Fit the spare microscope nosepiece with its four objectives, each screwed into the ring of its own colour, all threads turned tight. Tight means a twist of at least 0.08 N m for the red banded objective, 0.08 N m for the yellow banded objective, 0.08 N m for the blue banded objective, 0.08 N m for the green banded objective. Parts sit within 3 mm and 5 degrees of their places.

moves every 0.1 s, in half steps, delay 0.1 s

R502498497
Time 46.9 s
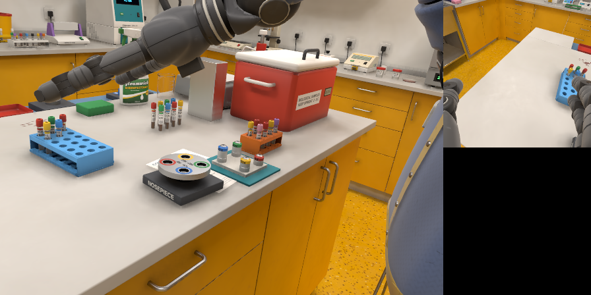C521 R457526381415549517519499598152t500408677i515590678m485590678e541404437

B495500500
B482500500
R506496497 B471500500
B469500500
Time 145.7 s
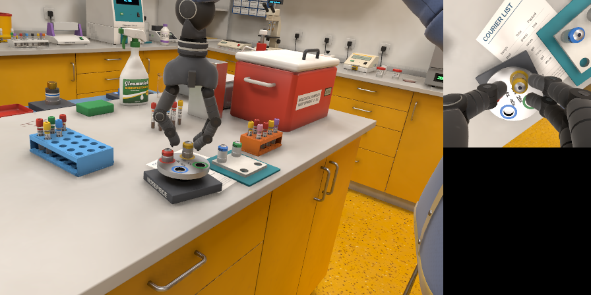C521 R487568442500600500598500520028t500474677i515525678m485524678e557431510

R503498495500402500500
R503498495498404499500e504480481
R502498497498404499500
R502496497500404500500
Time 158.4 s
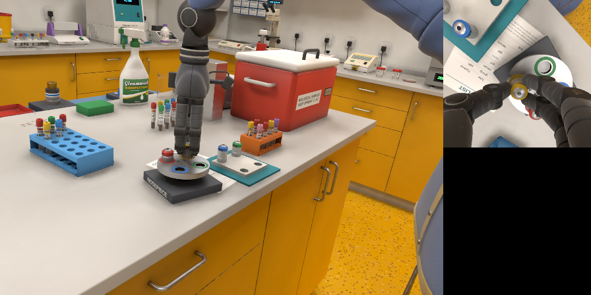C521 R488572443500600500491500400012t500482676i515516678m485517678e553452523

R504496493500596500500e497520510
R504496493500596500500e496520507
R504496493500598500500e496520507
R503496495500580500500e499504502
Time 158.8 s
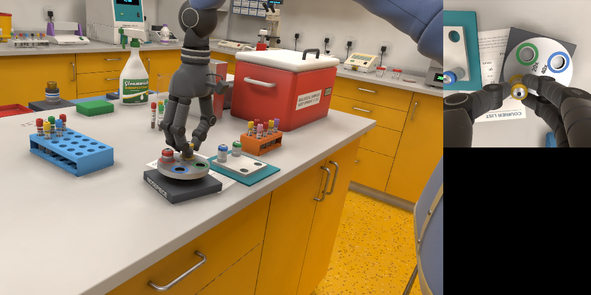C521 R488572443500600500428500431012t500482676i515516678m485517678e552456525

R501496494500554500500e503482490
R501496494500530500500e503480490
hold
R502496497500502500500
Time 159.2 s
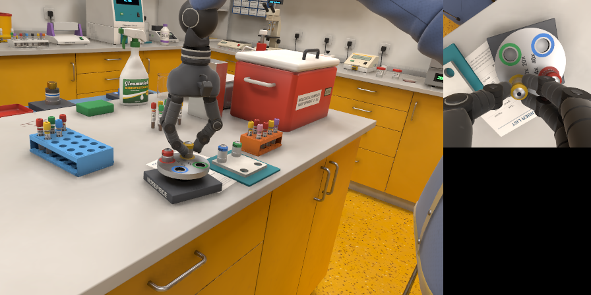C521 R488572443500600500405500469012t500482676i515516678m485517678e552453523

hold
Rt500515494i500490496m500490496
Rt500507498i500495499m500496499
R501492494t500499500i500501500m500501500
R500488496500488500500t500498500i500502500m500502500
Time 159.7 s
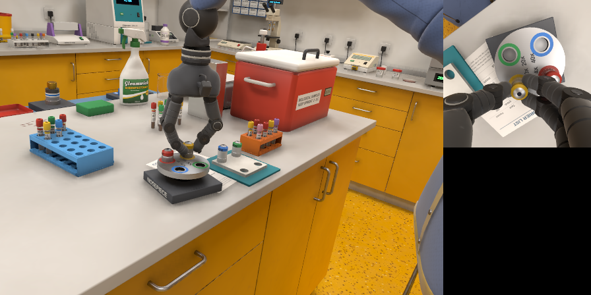C521 R488572443500600500405500470013t500482676i515516679m485517678e552453523

R502484497500472500500t500497500i500503500m500503500
R501484498500446500500t500497499i500504499m500503499e507484495
R500488500500420500500t500494500i500507500m500506500e508478491
R498490499500406500500t500496500e507480492
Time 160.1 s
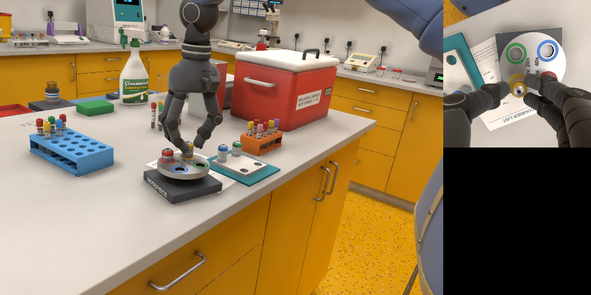C521 R488569443500600500417500444020t500478676i515520678m485521678e553451523

R498494499500404500500i500504500m500503500e503484490
R498498499500402500500
R498498499500400500500e503484490
R498496499500404500500
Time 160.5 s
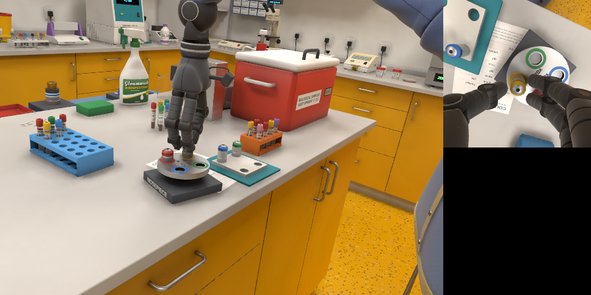C521 R488569443500600500476500403028t500475677i515524678m485525678e554446520

R499496497500402500500e504480489
R499498497500404500500
R499498497500404500500e502480488
R498498495498402499500
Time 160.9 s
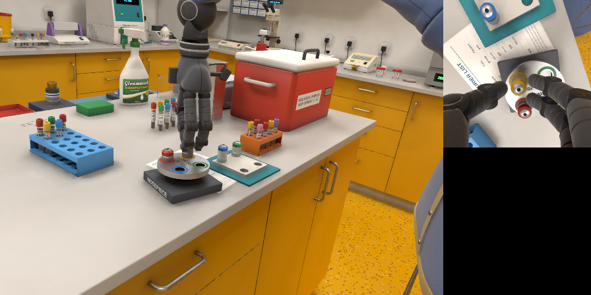C521 R487569443500600500546500411028t500475677i515524678m485525678e555442517

R498496495500402500500e503480486
R498496495499402502500
R500496496500402500500e504478484
R500498496500404500500
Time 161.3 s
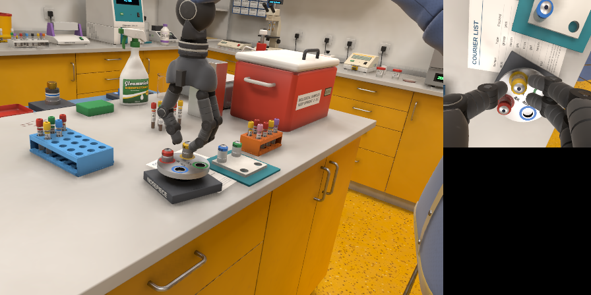C521 R487569442500600500593500465028t500475677i515525678m485525678e556437514

R500498496500402500500e503478483
R503498495498402499500
R503498495498404499500e504480484
R503496495499404502500
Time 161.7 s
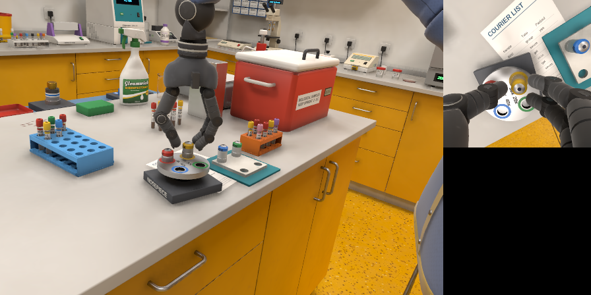C521 R487569442501600500593499536028t500475677i515525678m485525678e557432510

R503496495499402502500
R503498495500402500500e505478480
R502498497500404500500
R504498497500404500500
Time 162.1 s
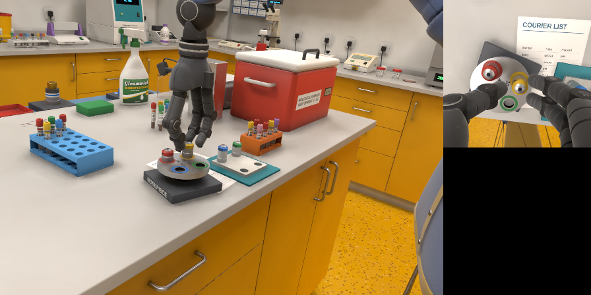C521 R487569441500600500546500589028t500475677i515525678m485525678e558427505

R505498498498402499500e504480481
R505502498498402499500
R504506497500412500500e498496492
R502510497499430502500e491526520
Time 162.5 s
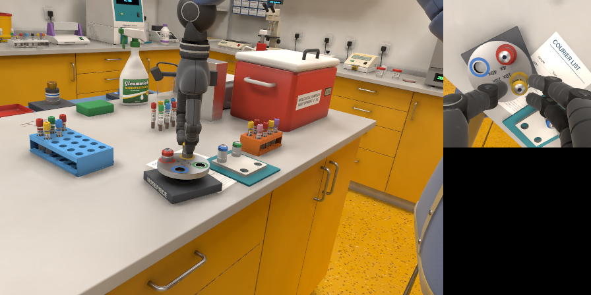C521 R488569441500600500475500597028t500475677i515525678m485525678e559421500

R501508498500454500500e488538534
R500504500500478500500
hold
hold
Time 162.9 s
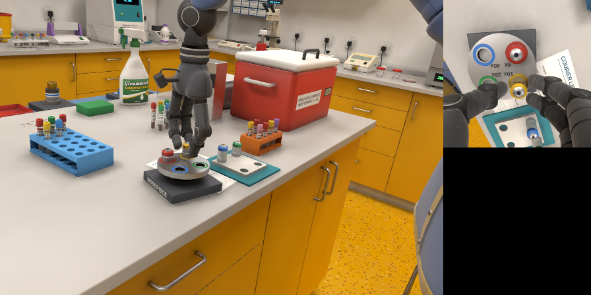C521 R488571442500600500449500586028t500475677i515525678m485525678e557426504

hold
R502498497
hold
R502498497
hold
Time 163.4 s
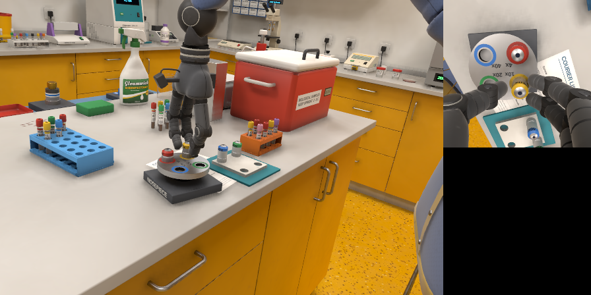C521 R488571441500600500449500586028t500475677i515525678m485525678e557426504

hold
R502498497
hold
Rt500505500i500495500m500496500
hold
R501500498t500505500i500495500m500496500
R501502498t500505500i500495500m500495500
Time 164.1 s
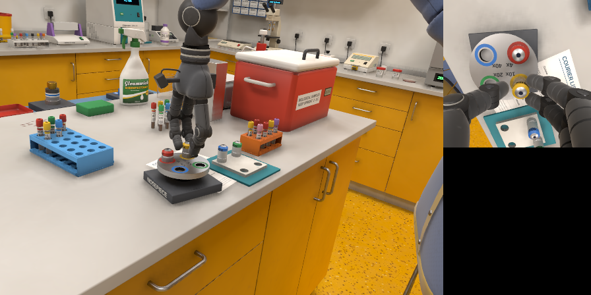C521 R488571441500600500449500586022t500478677i515522678m485522678e557426504

R502502497500502500500t500505500i500499500
R502500497500506500500t500505500m500495500
R502498497500514500500t500502499i500497499m500498499
R500498496500528500500t500507496i500492497m500493497
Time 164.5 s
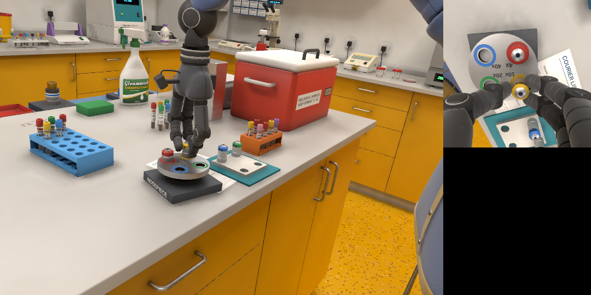C521 R488572441500600500451500587015t500482677i515520678m485520678e557426504

R499500497500548500500t500512494i500487495m500489495
R499498497500574500500t500514494i500487495m500488495e494520515
R499496497502590501500i500488496
R499496497502596501500
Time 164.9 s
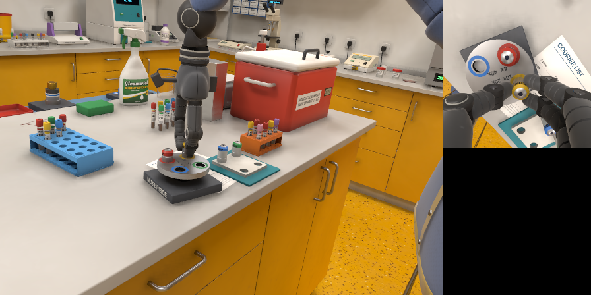C521 R488572441500600500485500599013t500483676i515518677m485518677e556429507

R499496497500598500500
R501496498501598498500e492526518
R501496498501598498500
R502496497503598499500
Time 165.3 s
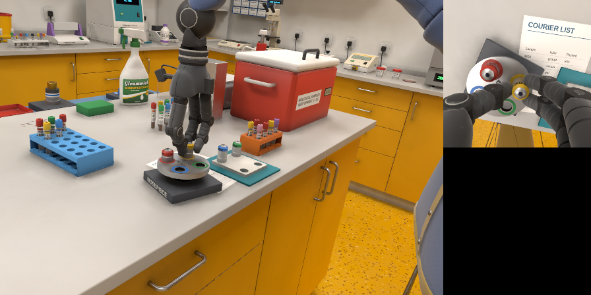C521 R487572441500600500554500584012t500483676i515518678m485518677e555435511

R504496497502598501500e495526518
R504498497500596500500
R504496497500596500500e496524516
R504496497501596498500
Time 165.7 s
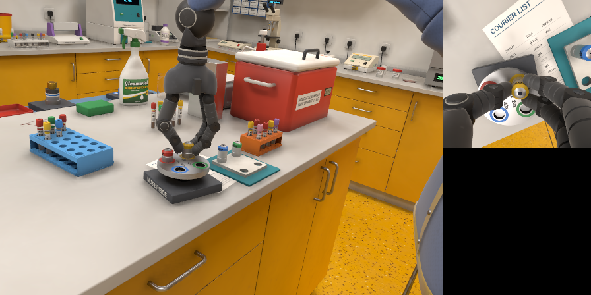C521 R487572442500600500596500527012t500483676i515517678m485517677e554440515

R505498496501598498500
R505496496501598498500e496526516
R505496496501598498500
R506498494503596499500m500492497e495524513
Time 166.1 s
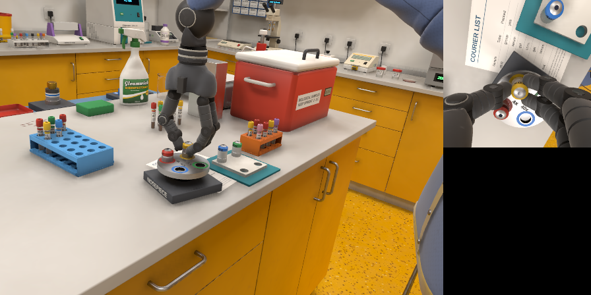C521 R487572443500600500590500456012t500482676i515517677m485517677e554445518

R506496494502598501500e497522514
R506496494500598500500e497522514
R506498494500598500500e496526516
R506498494500596500500e497526514
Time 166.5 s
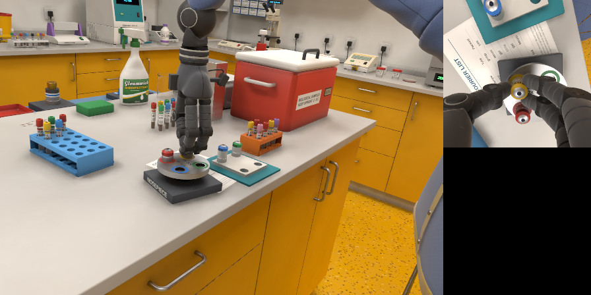C521 R487572443499600500537501407012t500482676i515516677m485517677e553449521

R506496494500596500500e498524512
R507496492499598497500e496526511
R505496491499598497500e495526513
R505496491500596500500e496524511
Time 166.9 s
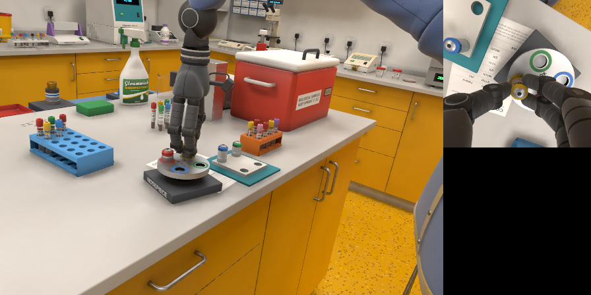C521 R488572443500600500466500406012t500482676i515516677m485517677e552453523

R505496491502596501500t500515493i500492497e495522509
R503496490500598500500e495522509
R502496492500598500500i500494498m500489497e497522510
R498496495500598500500t500514494i500496498m500487496e497522510
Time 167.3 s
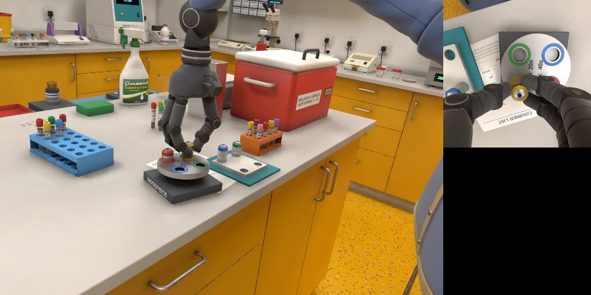C521 R489572442500600500413500451012t500483676i515513677m485520677e551457525

R499496497500566500500m500485495
R499498497500528500500
Ri500499500m500483494
R500496500
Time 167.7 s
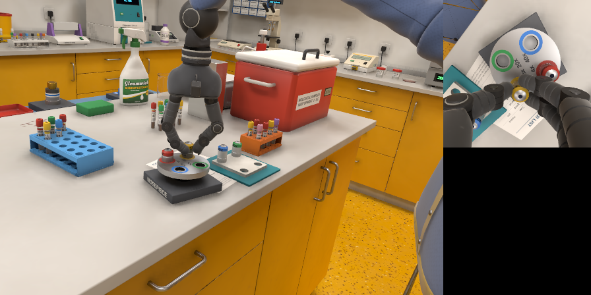C521 R489572442500600500400500497010t500484675i515511676m485522678e551460526

hold
R500498500500520500500e506476490
R501498498502542501500e507470488
R501496498502536501500
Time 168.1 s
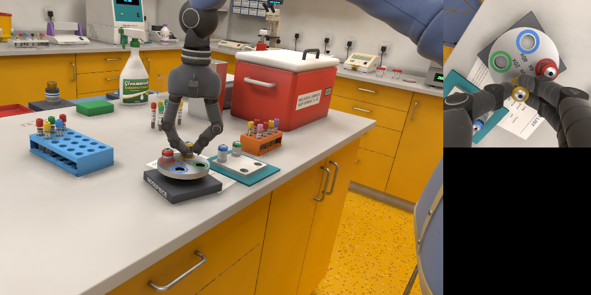C521 R489572441500600500400500507009t500484675i515510676m485521678e551458525

R500496500500518500500t500513495i500502500m500481493
hold
hold
Rt500508497i500502501m500488496
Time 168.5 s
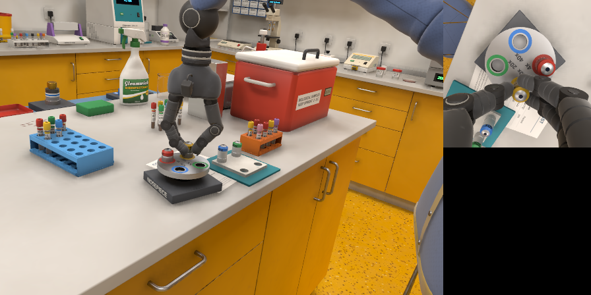C521 R489572441500600500402500519009t500485675i515509676m485522679e551456524

R500494500t500501499i500500501m500498499
R500490500t500499500i500501500m500501500
R499484502t500497500i500503500m500502500e505488498
R501464503t500497500i500505500m500503500e517460491
R504446505502494501500t500494500i500511500m500506500e528438486
R515444513504466514500t500487500i500518500m500509499e553440507
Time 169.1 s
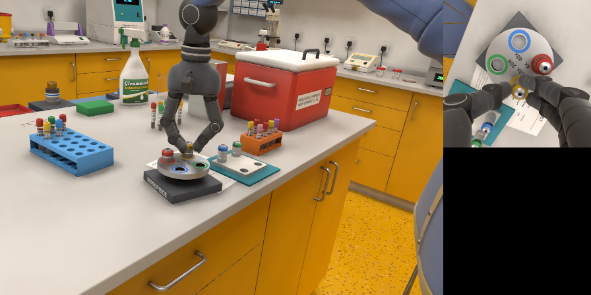C521 R488569442500600500402500520015t500481676i515513677m485524679e553452523

R527454525506436526500i500516501m500505499e575458533
R534470533512420532500t500492501e582474546
R533486532519414531500i500504501e574488548
R530496528526412528500e560506545
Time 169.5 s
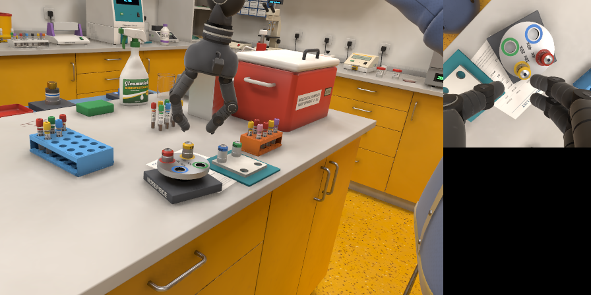C521 R493560447484599502403484480038t500469676i515529677m485531678e567441528

R527500526529412521500i500501501e548520545
R525498525534412510500
R525498525534410501500
R523498524534412496500e536504522
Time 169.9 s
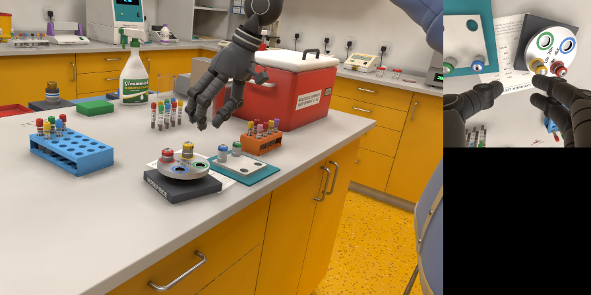C521 R498559454466594505440482422040t500468677i515531678m485531678e578443536

R523498524533414494500e532498516
R522496522534414492500e530498517
R522498522534414492500e529502518
R521500523533416491500e529504518
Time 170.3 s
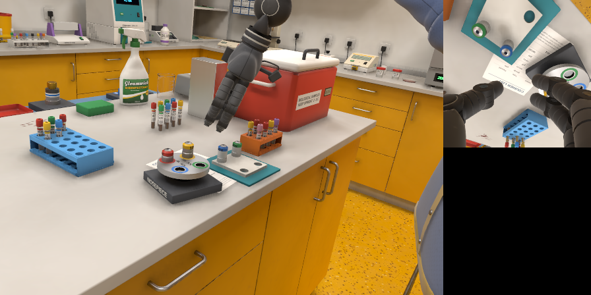C521 R503559459466594507500507400040t500468677i515531678m485531678e585442540

R521500523533416491500e529506521
R521502523531416490500e529508518
R520506522528418486500e525508516
R520508522522420480500e521512516
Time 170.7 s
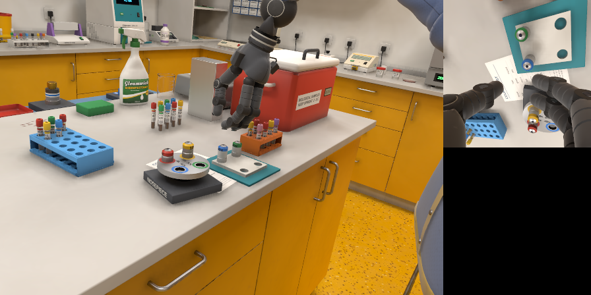C521 R507560465467594508559527424040t500468677i515531678m485531678e590442543

R518510521518422476500e513512514
R516514520514422471500e503512511
R517518523508424470500e501514507
R517518523501428469500e497512505
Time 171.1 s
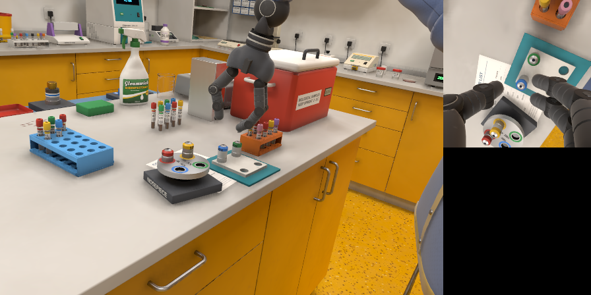C521 R511563470480598505595521475040t500468677i515531678m485531678e592444545

R517516523500436472500
R516516520497448480500
R512510511497468489500
hold
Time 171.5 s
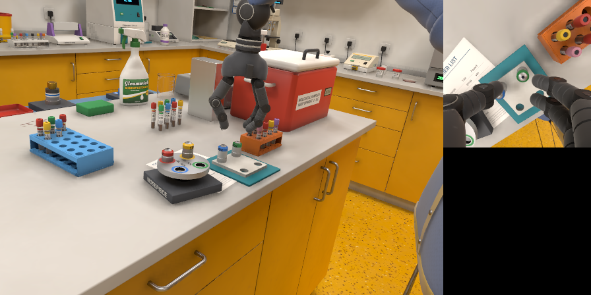C521 R515567476498600500598502522040t500468677i515531678m485531678e592446545

hold
hold
hold
hold
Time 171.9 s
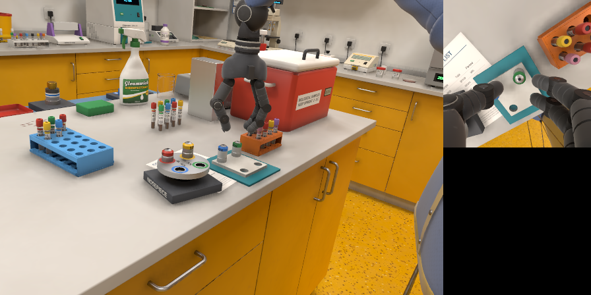C521 R516568476500600500596500527040t500468677i515531678m485531678e592447546

hold
R501498498
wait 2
R500514500
R499532502t500505499i500496499m500497499
R500544500t500503500i500496500m500497500
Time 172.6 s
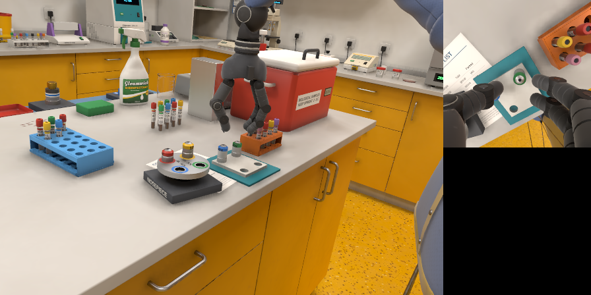C521 R516569477500600500596500527040t500468677i515531678m485531678e591447546

R501544498t500504499i500497499e481522501
R502534497t500509498i500493499m500493499e487516502
R502520497502500501500t500501500i500499500m500500501e493516505
R502508497t500505499i500496499m500497499
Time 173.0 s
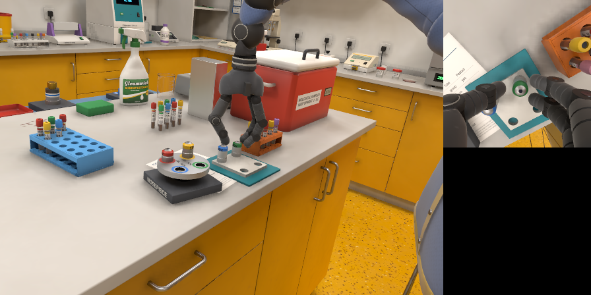C521 R516579477500600500596500527031t500474676i515526677m485527678e587451547

Rt500496502i500502501m500501501
hold
Rt500496501
Rt500504500i500497500m500496500
Rt500506500i500495500m500495500
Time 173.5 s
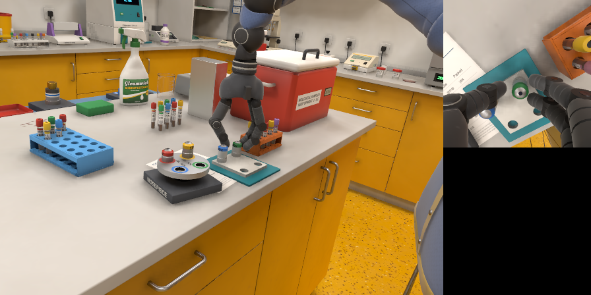C521 R516580477500600500596500527031t500473677i515526678m485526678e587452547

Rm500495500
Rt500505500i500495500m500495500
Rt500505500i500495500m500495500
Rt500505500i500495500m500495500
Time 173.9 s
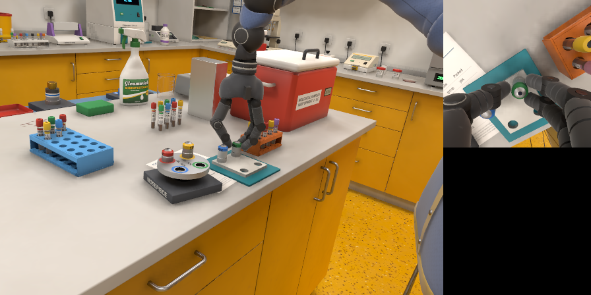C521 R516580477500600500596500527018t500480677i515520678m485521678e587452547

Rt500501500i500495500m500500499
Ri500495500m500500499
Rt500505498i500498499m500495498
Rt500511496i500495498m500491498
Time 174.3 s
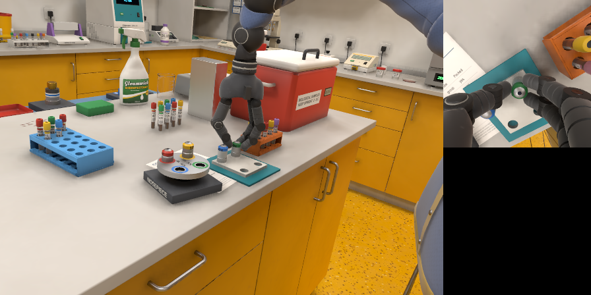C521 R516580477500600500596500527015t500481677i515516679m485521678e587452547

R502494497t500513495i500494497m500489497
R502472497i500493497
R500444496500494500500
R496416486500468500500i500493497e522454485
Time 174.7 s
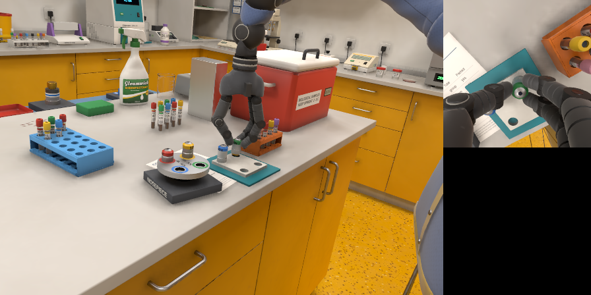C521 R516576477500600500596500527012t500483676i515516678m485519678e588452547

R491404472500440500500t500512495i500492497m500489496e514442471
R477420446500416500500t500514494i500491496m500488496e485444457
R468446427501402498500t500515494i500490496m500487496e458456449
R464472418501398498500e442466444
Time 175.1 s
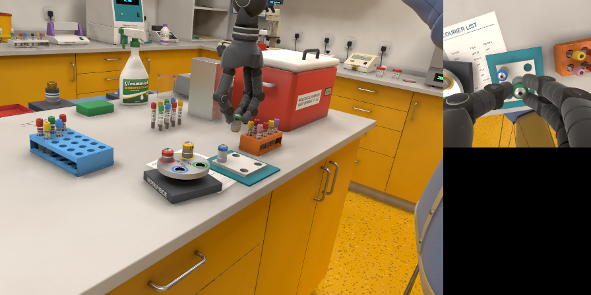C521 R512559469499600500572500570012t500483676i515516677m485519678e589440541

R464488418498396499500i500490496m500486495e439474445
R466496417498396499500e439478445
R466498414497396501500e438482442
R462498408497398501500e437484437
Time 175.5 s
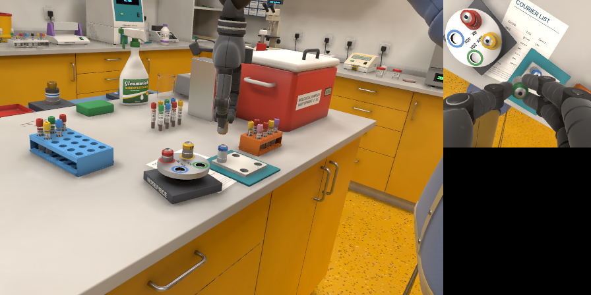C521 R504557452500600501503499600012t500483676i515516677m485519678e576432527

R460498404497404501500e436484430
R467500420499428502500
R476498441499454502500
R489496471497480501500
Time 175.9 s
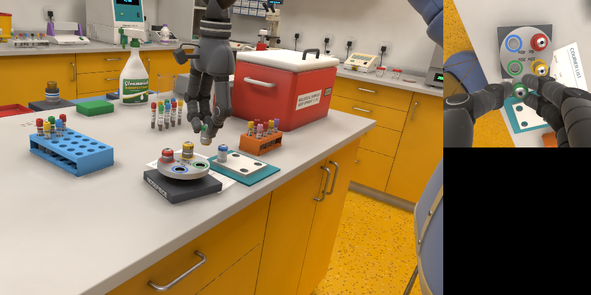C521 R497558434500600501444499583012t500483676i515516677m485519678e562428511

R499498490498494499500
hold
hold
R502522497
